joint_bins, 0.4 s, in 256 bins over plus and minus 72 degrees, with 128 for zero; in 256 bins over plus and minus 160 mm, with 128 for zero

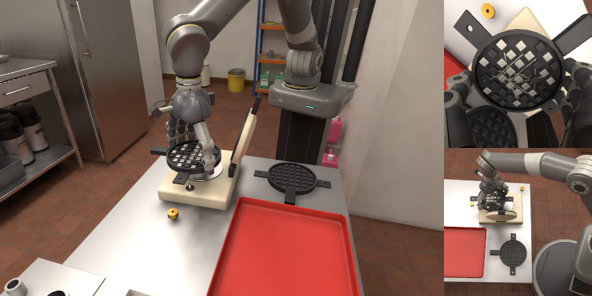R joints 1 35 -5 86 -16 71 85, 668 -47 136, -1 0 -100, -37 -93 1, 143, tips 0 -83 177, 30 78 179, 0 83 178, -30 77 179. Torso joints 674. Base. Camera 1097 369 497, -69 -51 -51, -60 80 0

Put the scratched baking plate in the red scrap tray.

118 149 128 90 122 149 132 215 128 128 128 128 128 128 128 128 128 128 128 128 128 128 128 128
